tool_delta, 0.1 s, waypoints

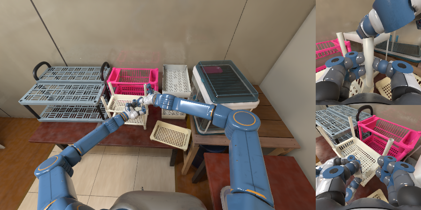R -73 579 599, -56 48 67, 77 2 63, 33, tips 0 -29 116, 15 27 117, -15 27 117. L -103 644 587, 73 0 68, 68 0 -73, 11, tips 0 18 107, 15 -15 109, -15 -15 109. Camera 918, 0 74 68, 100 0 0

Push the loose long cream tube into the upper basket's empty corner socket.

R509499493498498498498t500501500i500498500m500498500 L499500500500500500503t500501500i500498500m500498500
